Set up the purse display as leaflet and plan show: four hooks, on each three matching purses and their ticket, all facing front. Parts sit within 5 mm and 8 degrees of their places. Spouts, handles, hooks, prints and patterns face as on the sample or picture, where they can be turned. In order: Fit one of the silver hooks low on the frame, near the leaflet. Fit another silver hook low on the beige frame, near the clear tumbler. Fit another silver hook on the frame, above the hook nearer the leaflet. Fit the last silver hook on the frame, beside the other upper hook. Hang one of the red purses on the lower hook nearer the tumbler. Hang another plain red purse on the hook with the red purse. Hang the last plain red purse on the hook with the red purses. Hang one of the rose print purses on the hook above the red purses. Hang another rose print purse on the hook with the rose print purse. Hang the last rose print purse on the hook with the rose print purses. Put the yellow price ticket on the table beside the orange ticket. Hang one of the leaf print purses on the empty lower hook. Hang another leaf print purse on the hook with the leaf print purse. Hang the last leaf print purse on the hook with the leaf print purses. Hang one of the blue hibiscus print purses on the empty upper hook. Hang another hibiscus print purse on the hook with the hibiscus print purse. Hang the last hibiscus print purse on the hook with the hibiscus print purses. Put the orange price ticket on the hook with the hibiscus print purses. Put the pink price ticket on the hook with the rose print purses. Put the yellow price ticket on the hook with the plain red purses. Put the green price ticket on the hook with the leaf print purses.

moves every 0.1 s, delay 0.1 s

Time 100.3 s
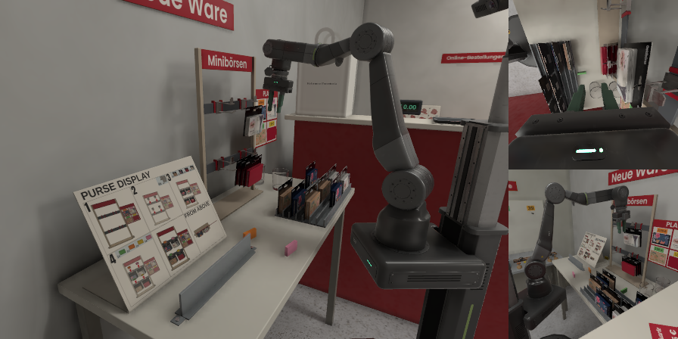C517 R526535561488599506413487547030e590474483

R540531513499500498500
R539531513500500498500
R539531513500500498500
R539531513499500498500
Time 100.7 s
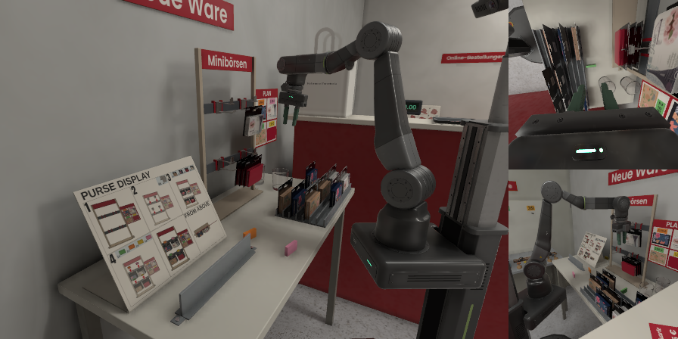C517 R543550567490599505413489547030e594473485

R539531513499500498500
R539531514500500497500
R539531513500500497500
R539531513499500498500
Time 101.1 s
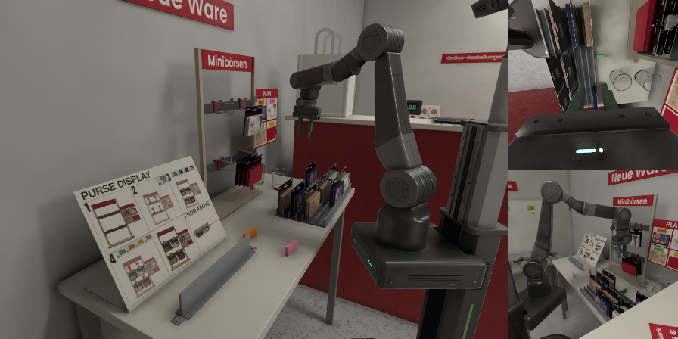C517 R560564573494600503412493547030e596475491

R538531514499500498500
R537531515
R537530517500500498500
R536530521499500498500
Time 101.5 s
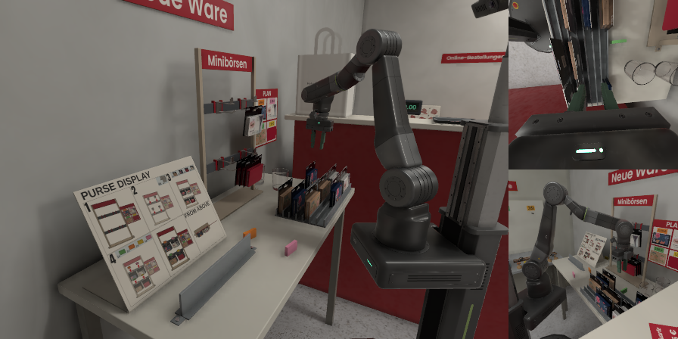C517 R577578580496600502412496547030e598478500

R534530524499500498500
R532529524500501498500
R529526522500501498500
R522518516500500498500
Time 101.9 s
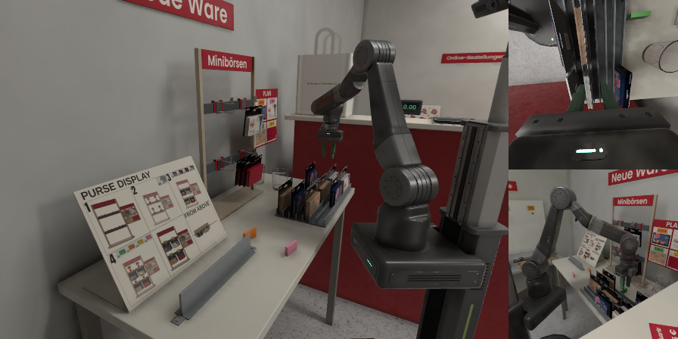C517 R591591590499600500412499548030e600484513

R514511510
R506505504
hold
R500499499
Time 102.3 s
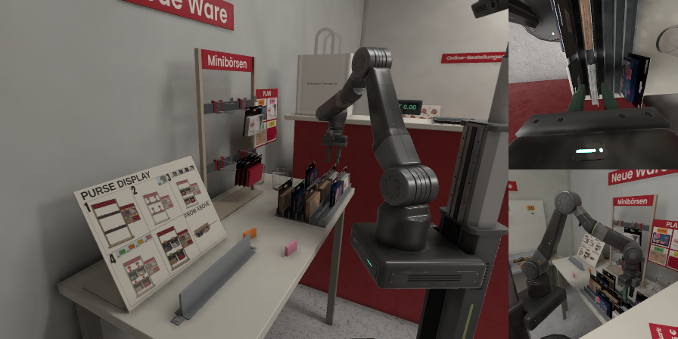C517 R597596595500600500412500548030e601486517

hold
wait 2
R499499499
R498499499
hold
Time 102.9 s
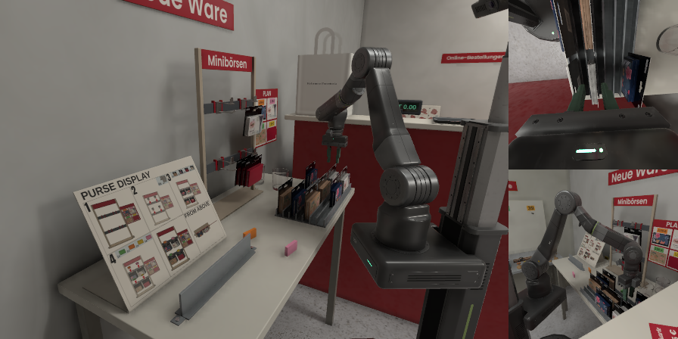C517 R596595595500600500412500548030e601486517

hold
hold
R499504500500500500488
R498509501
R498516503
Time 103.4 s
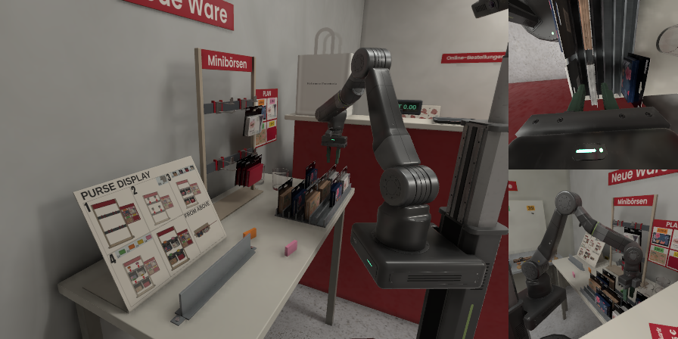C517 R596597595500600500412500548028e600487518

R498521504
R499522502
R499520500
R500515498
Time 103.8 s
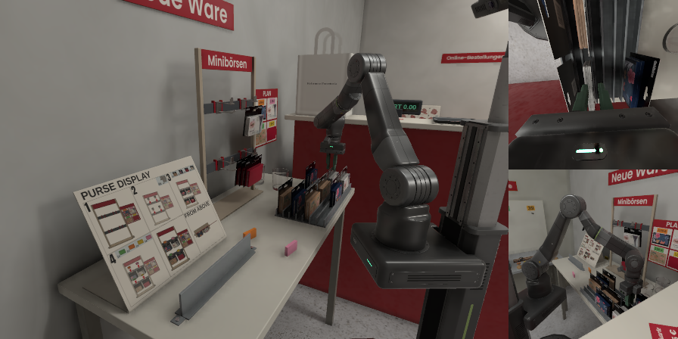C517 R595607596500600500412500548018e599491523

R500508499
R500503499
R500501499
hold
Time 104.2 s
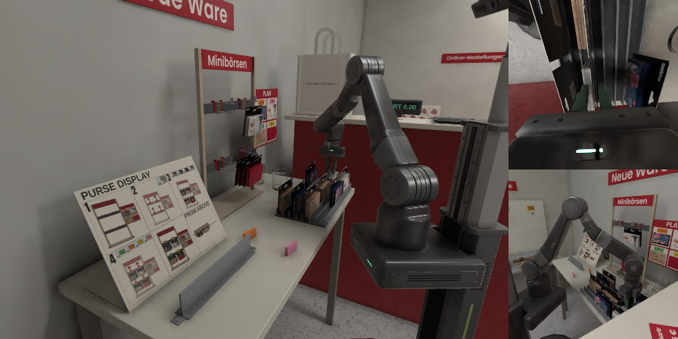C517 R595609596500600500412500548018e598492524

R500500499500500500482
hold
hold
hold
hold
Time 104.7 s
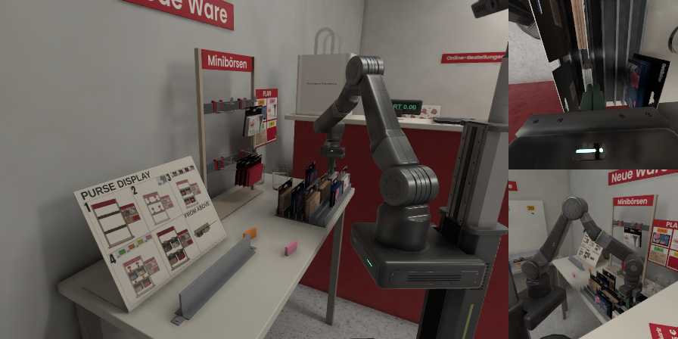C517 R595609596500600500412500548001e598492524

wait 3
R500495499
R500490499
R500482499
R500475499
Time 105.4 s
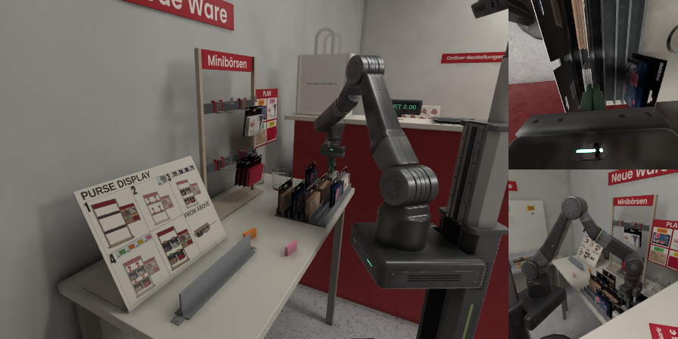C517 R595607596500600500412500548001e599491522

R500467499
R499460499
R499454499501500501500
R499450499501500502500
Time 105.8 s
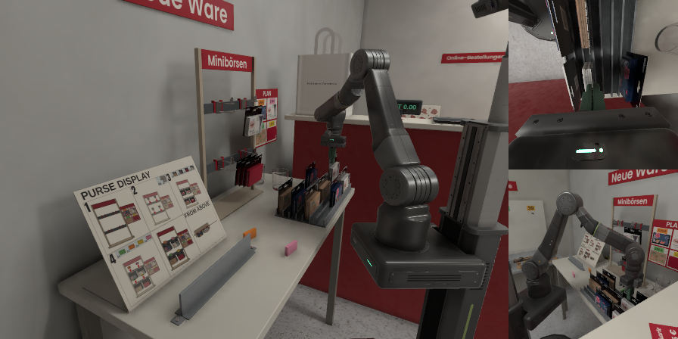C517 R595591597500600500412500548001e601485515

R495450497501500502500
R489454495
R478460491501500501500
R468466486501500502500
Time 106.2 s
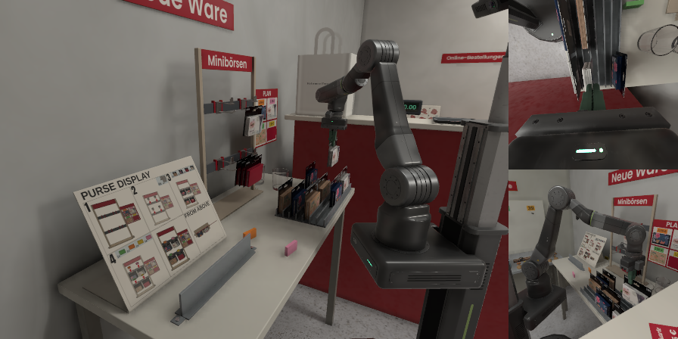C517 R592571595497600502412497548001e602480506

R462470483501500502500
R459471482501500502500
R459472482501500502500
R459472482500500502500
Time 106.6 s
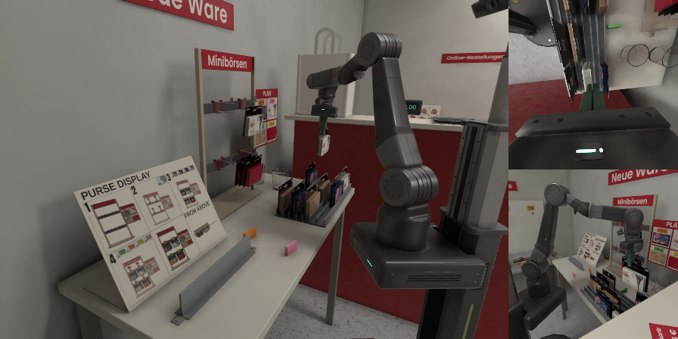C517 R575557588494600503412494548001e598477497

R459472482501500502500
R459472482501500502500
R459471482501500502500
R459472482501500502500
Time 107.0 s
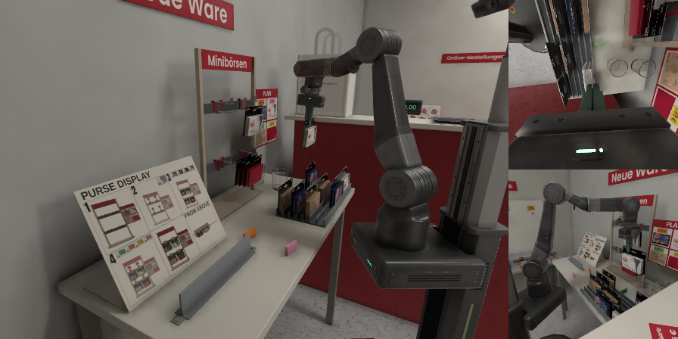C517 R557545581492600505413491548001e595475492

R460472482501500502500
R460472482501500502500
R459475482500499502500
R457481481500499502500
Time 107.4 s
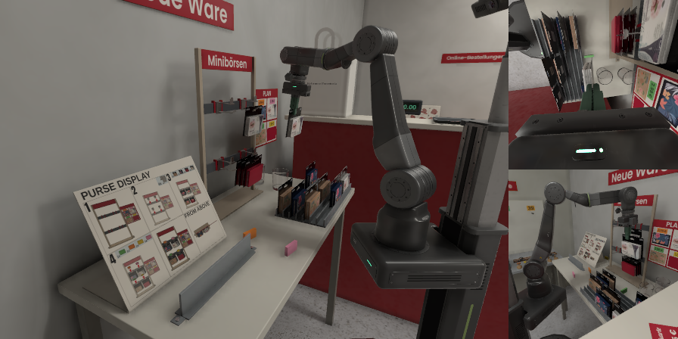C517 R539533573490599506413488548001e590476489

R455488480501500502500
R454494479501500502500
R454498480501500503500
R458499481
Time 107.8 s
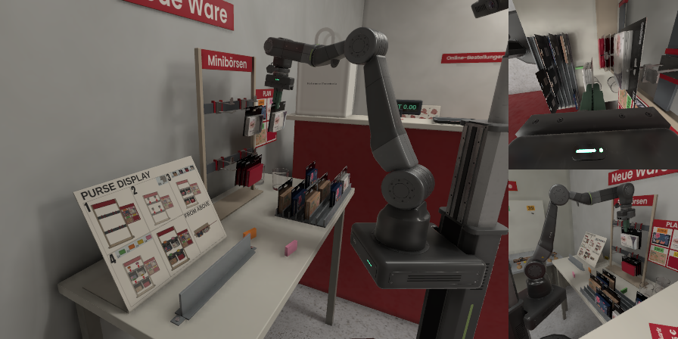C517 R518529565487599507413485547001e582478488

R469499485
R481499491501500501500
R492499495
R499499498500500501500
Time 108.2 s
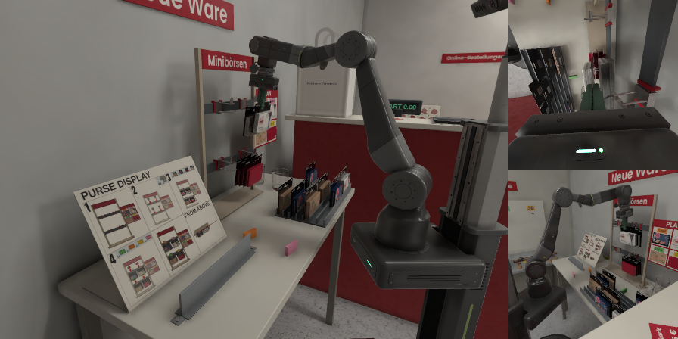C517 R506529560486599508413483547001e577479487

hold
hold
hold
hold
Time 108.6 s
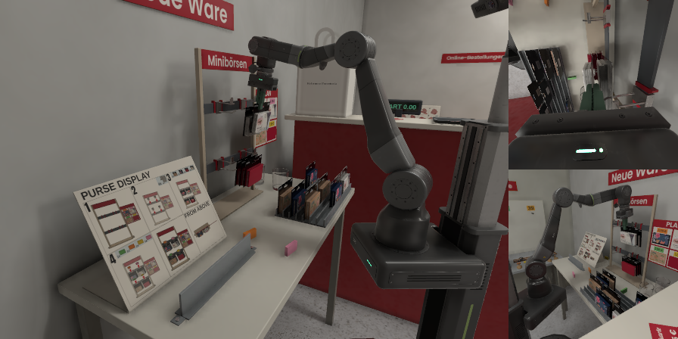C517 R506529560485599508413483547001e577479487

R502498498
R503498498
hold
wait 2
R500500500
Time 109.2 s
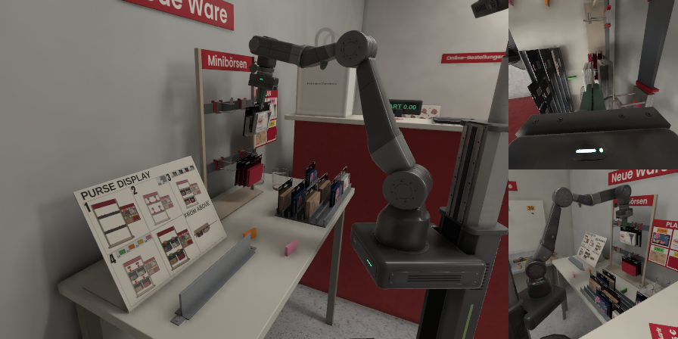C517 R506529560485599508413483547001e578479487

R498500500
R496501502
R494501503
R492503504
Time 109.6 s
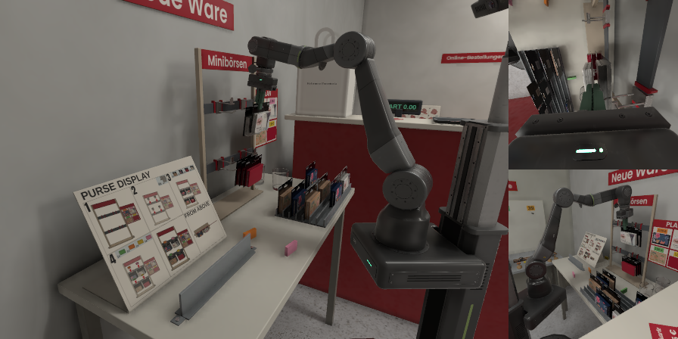C517 R505529561485599508413483547001e576480489

R492504504
R492504503
R493504503
R493504503
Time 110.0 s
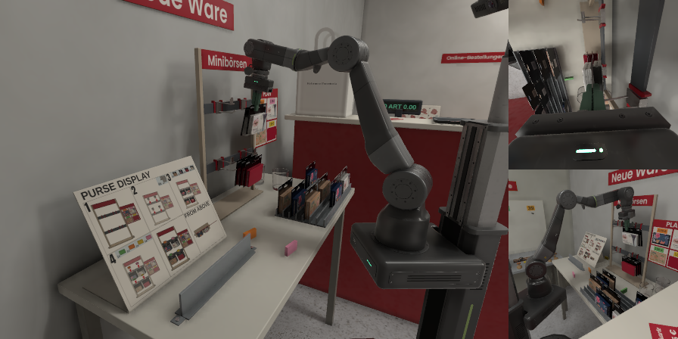C517 R501532563485599508413483547001e572483491

R493503503
R495501502
R497500501
hold
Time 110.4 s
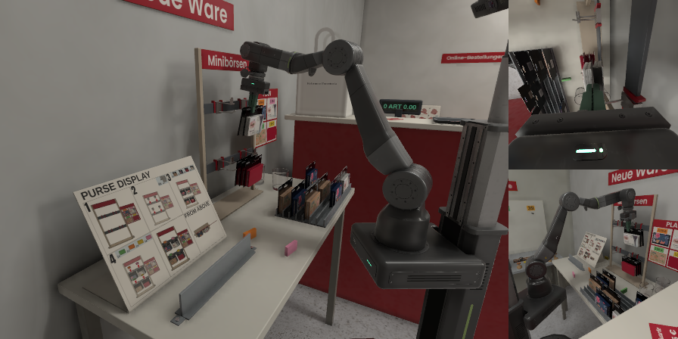C517 R497533565485599508413483547001e569485493

hold
hold
R502499499500500500513
hold
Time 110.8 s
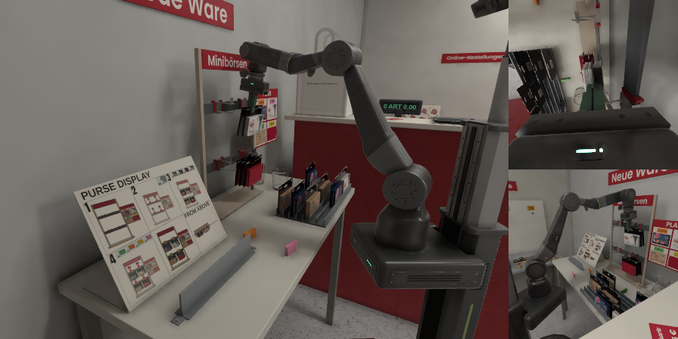C517 R497533565485599508413483547001e569485493

R501499499
hold
hold
hold
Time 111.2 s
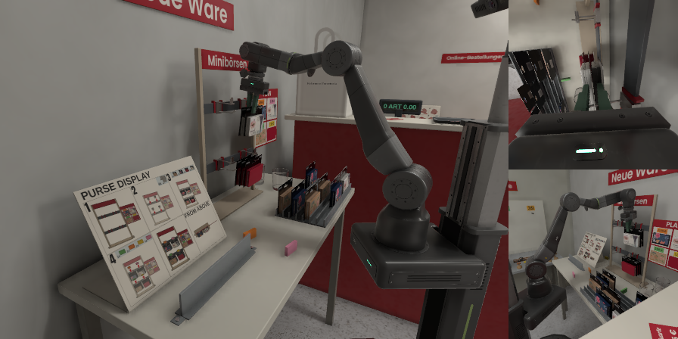C517 R497533565485599508413483547014e569485493

hold
hold
R502495498
R502490496
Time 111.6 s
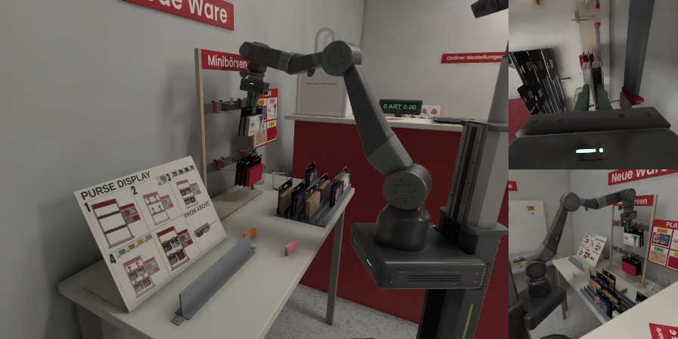C517 R497533565485599508413483547014e569485493

R503483493
R506478491
R515480488
R524487485500500500516
